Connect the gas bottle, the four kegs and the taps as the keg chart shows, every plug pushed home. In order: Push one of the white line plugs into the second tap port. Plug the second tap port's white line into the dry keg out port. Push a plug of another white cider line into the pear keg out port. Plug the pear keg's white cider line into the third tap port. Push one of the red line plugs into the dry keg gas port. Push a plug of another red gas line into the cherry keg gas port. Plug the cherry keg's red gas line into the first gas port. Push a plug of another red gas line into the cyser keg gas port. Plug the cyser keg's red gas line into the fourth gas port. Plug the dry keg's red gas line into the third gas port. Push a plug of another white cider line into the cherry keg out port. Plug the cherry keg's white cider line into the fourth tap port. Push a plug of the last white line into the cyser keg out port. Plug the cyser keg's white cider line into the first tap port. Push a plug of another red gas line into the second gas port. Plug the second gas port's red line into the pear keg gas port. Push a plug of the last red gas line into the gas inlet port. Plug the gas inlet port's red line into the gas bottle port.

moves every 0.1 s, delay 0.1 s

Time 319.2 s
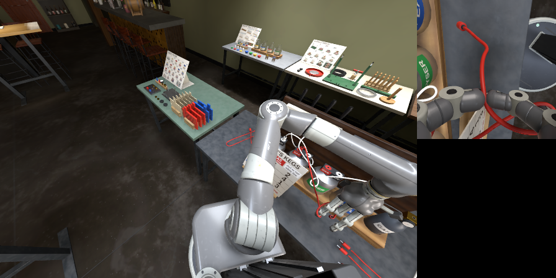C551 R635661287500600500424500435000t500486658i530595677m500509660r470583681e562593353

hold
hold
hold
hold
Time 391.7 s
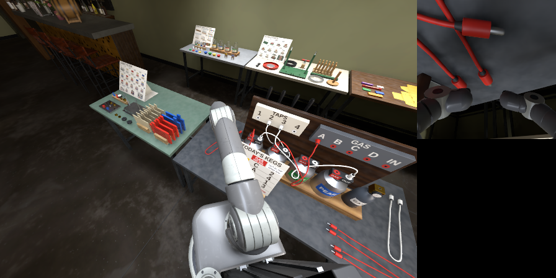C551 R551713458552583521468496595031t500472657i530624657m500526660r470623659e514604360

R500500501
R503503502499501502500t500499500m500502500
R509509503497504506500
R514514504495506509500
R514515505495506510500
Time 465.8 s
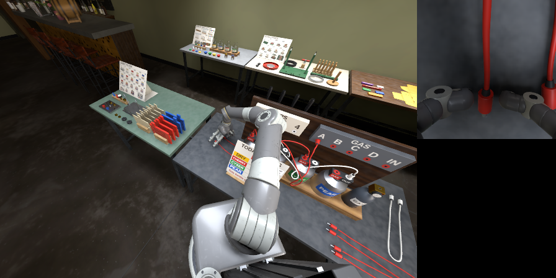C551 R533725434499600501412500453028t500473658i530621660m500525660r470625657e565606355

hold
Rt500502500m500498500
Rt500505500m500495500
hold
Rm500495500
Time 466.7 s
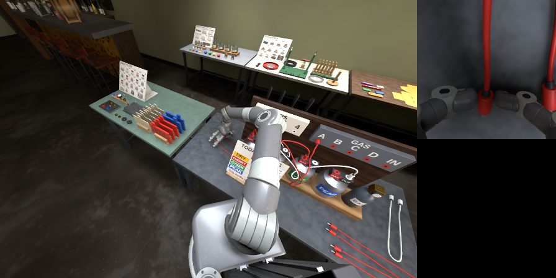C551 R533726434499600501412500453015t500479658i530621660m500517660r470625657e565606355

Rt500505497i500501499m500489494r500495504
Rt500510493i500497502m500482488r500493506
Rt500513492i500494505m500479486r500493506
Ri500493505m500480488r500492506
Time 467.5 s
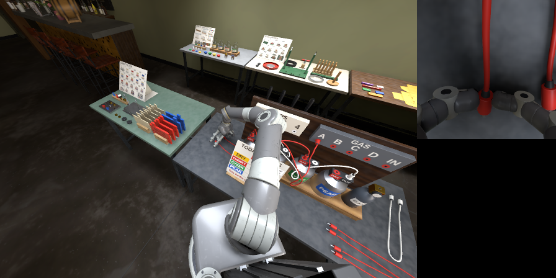C551 R533725434499600501412500453011t500481657i530612668m500515659r470611668e565606355

Rr500492505
Rm500478487r500492505
Ri500499501r500492505
R502501501
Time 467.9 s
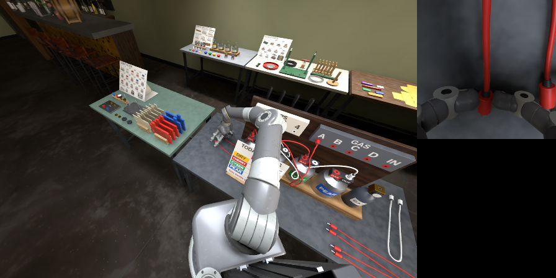C551 R532725434498600500412499453011t500481657i530608670m500515659r470606671e566606355

R502500501
R501494501
R500486500
R500480500
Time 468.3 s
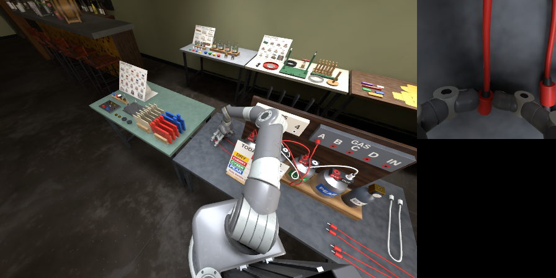C551 R533723434499600501412499453011t500481657i530608670m500515659r470602674e566605355

R500477500
R500478500
R500481500
R500488500
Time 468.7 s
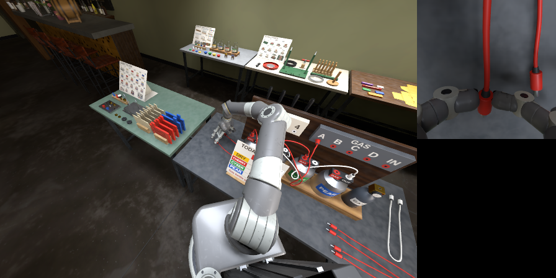C551 R533714434499600501412500453011t500481657i530608670m500515659r470600674e566598353

hold
hold
hold
hold
R501488499e505496497
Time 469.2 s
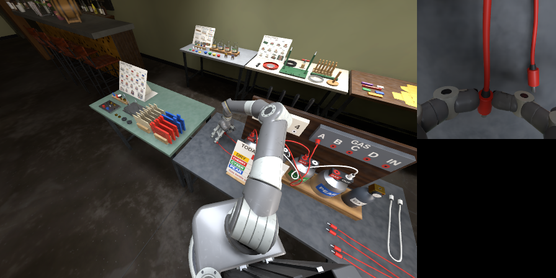C551 R533712434499600501412500453011t500481657i530608670m500515659r470600674e566596353

R502475499e505487494
R504460498e504476491
R504450497e503470488
R505445496e503468486
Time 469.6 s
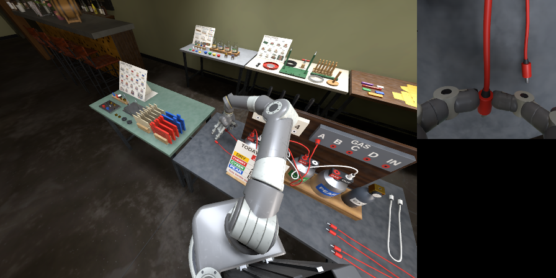C551 R534699434500600502412500453011t500481657i530608670m500515659r470600674e568590350

R506445494
R506445493
R505445491
R506445490
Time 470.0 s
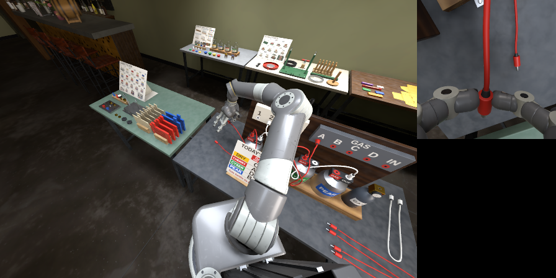C551 R536675431499600502412500452011t500481657i530608670m500515659r470600674e569576343

R506446488e501474481
R505446487
R505446486
R505446485
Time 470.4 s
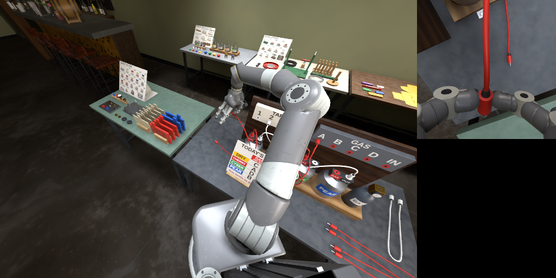C551 R539650426499600502412500452011t500481657i530608670m500515659r470600674e569562334

R505447485
R505450487e495482483
R504454489e496486486
R504465492
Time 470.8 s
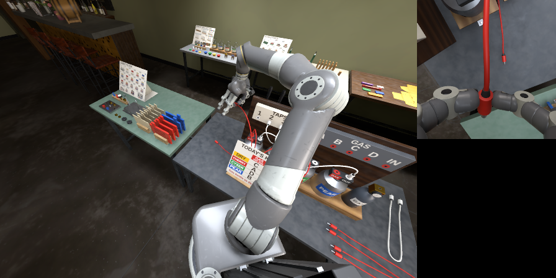C551 R541625419499600502412500453011t500481657i530608670m500515659r470600674e567550322

R503476495
R501488498
hold
hold
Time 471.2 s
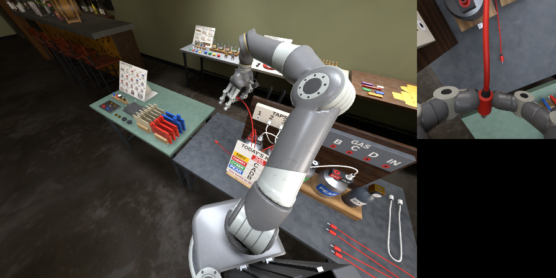C551 R542619418499600501412500453011t500481657i530608670m500515659r470600674e565548320

hold
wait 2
R501499499499501500500
R502495497499505500500
R503490495500510500500
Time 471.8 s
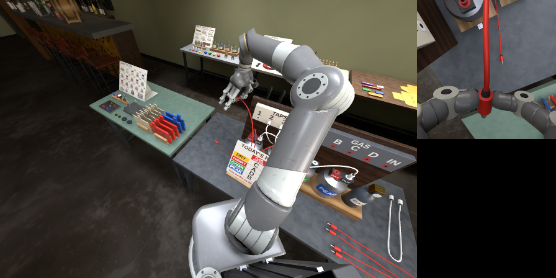C551 R542619417499600501412500453011t500481657i530608670m500515659r470600674e565548321

R503488493500517500500
R502488493500524500500
R501490495500526500500
R499491496499526500500
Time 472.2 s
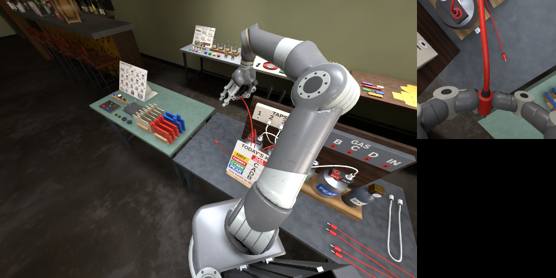C551 R543614415499600501403500477011t500481657i530608670m500515659r470600674e563545318

R499492496499527500500
R499493497500527500500
R499494497500526500500e497496496
R499495497500526500500e497497497
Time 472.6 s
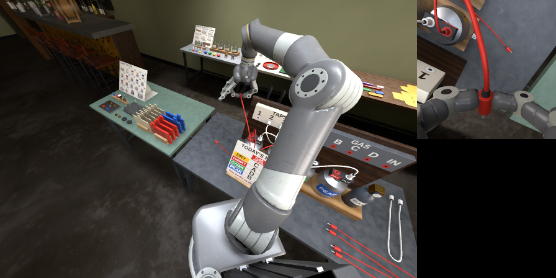C551 R543610413500600501403500523011t500481657i530608670m500515659r470600674e560542315

R499496497500526500500e495497497
R499496497500526499500e494497497
R499495497500527499500e494496498
R500496498500527500500
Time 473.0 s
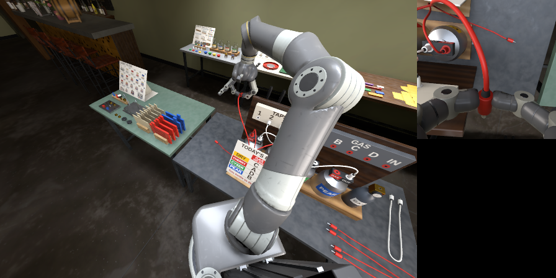C551 R542608412501600501420500560011t500481657i530608670m500515659r470600674e558540314

R501497498500526500500
R500497497500526499500
R500497497500526499500
R501497498500527499500
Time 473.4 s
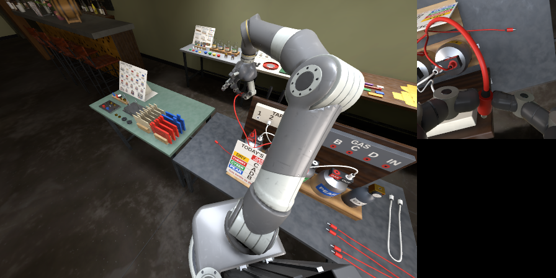C551 R542607411502600500451501587011t500481657i530608670m500515659r470600674e555539313

R502497498501527500500
R502498498501526500500
R503498497501526499500
R503498497501527499500e498498497
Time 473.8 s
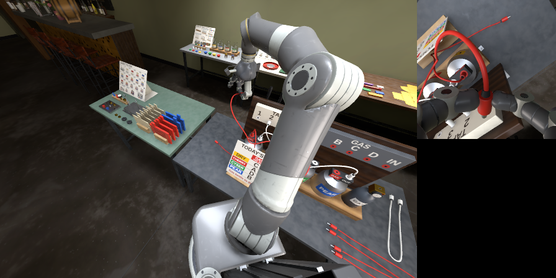C551 R543606410503600500490500599011t500481657i530608670m500515659r470600674e552537311

R503498497501527499500
R504498497501526500500
R503498498501526500500
R503498498501526499500
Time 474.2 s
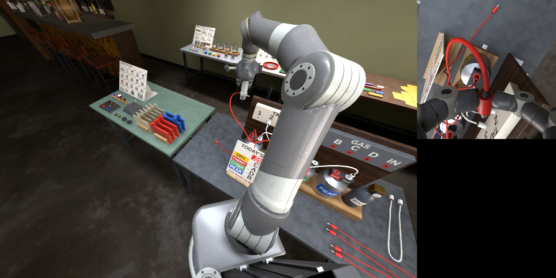C551 R545605409504600500526498597011t500481657i530608670m500515659r470600674e551536310

R504497498501526499500
R504497497501527499500
R504498497501527499500
R505498497501526499500
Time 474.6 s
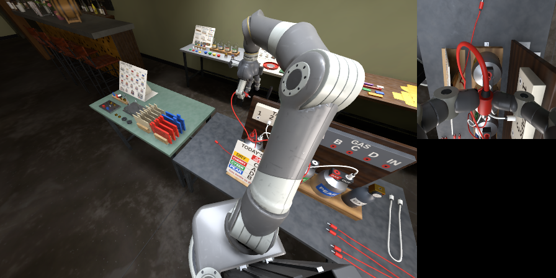C551 R546604408506600500563496578011t500481657i530608670m500515659r470600674e549535309

R505498498502526499500e500498497
R504497498502526499500
R504497497502526499500
R504497498502526499500
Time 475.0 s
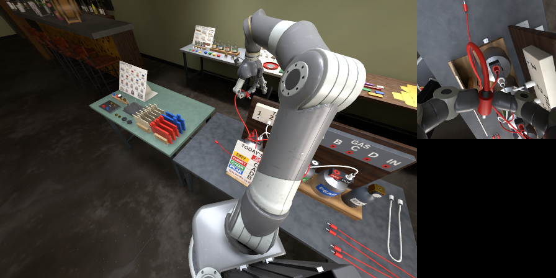C551 R549603407507600499591493542011t500481657i530608670m500515659r470600674e547534308

R504497498502526499500
R505496498502527499500
R505496497502527499500
R504496497503526499500
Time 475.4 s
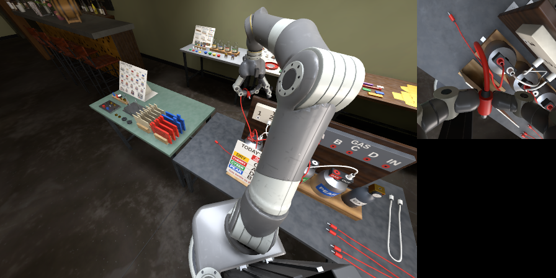C551 R551602406509600499599491507011t500481657i530608670m500515659r470600674e546534307

R504495498503526499500
R504495498503526499500
R503495498502526499500
R503494498502527499500e500500499
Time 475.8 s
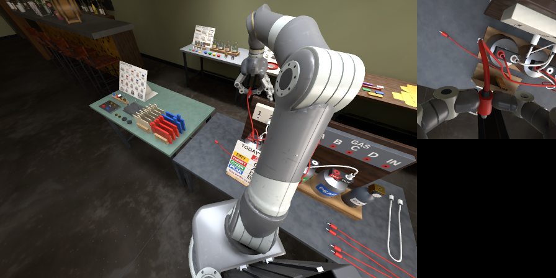C551 R553600404510599499592491462011t500481657i530608670m500515659r470600674e544533306

R504493498503527499500
R505493498503526499500
R503492497503526499500
R503492497503526499500
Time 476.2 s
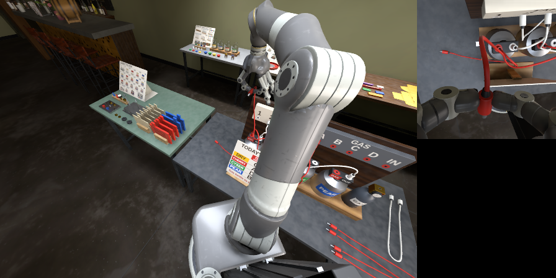C551 R554597404511599499572492431011t500481657i530608670m500515659r470600674e544533306

R504491497503526499500
R504490497503526499500
R503489497503526499500
R503489497503526499500
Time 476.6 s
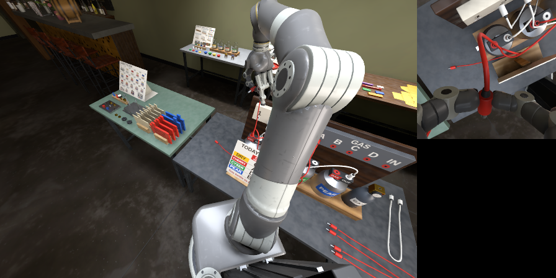C551 R556593402512599499534495406011t500481657i530608670m500515659r470600674e542532304

R505488496503525499500
R506487495502522499500
R506485494501514499500
R506485493501506500500
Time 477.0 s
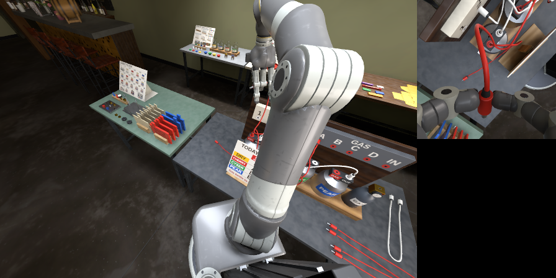C551 R558587400513599499499499400011t500481657i530608670m500515659r470600674e541531303

R504491495500502500500
hold
hold
hold
